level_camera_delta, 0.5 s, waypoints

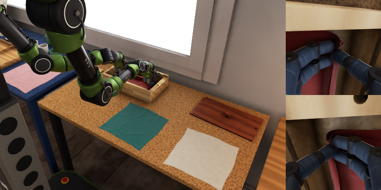R 56 820 1231, 23 91 35, -54 41 -73, 0, tips 0 -5 143, 12 8 144, -12 7 145. L -115 821 1344, 23 91 35, 50 -42 76, 0, tips 0 6 143, 12 -8 145, -12 -8 145. Base. Camera 863, 0 60 80, 100 0 0

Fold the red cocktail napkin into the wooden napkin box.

R503505504500500500515t500488503i500507502m500510502 L503504505500500500516t500510502i500491501m500492501 B500500500
